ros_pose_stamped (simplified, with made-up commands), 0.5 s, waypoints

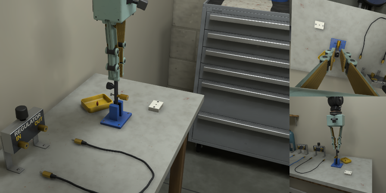R 779 -370 171, 0 0 -100, -7 100 0, 19. Camera 373 479 606, 30 -82 -48, -93 -36 3
pose: {position: {x: 0.7792, y: -0.3700, z: 0.1707}, orientation: {x: -0.034, y: 0.999, z: 0.001, w: 0.002}}
gripper: {position: 0.0193}

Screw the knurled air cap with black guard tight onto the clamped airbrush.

pose: {position: {x: 0.7792, y: -0.3701, z: 0.1703}, orientation: {x: -0.430, y: 0.903, z: -0.001, w: 0.001}}
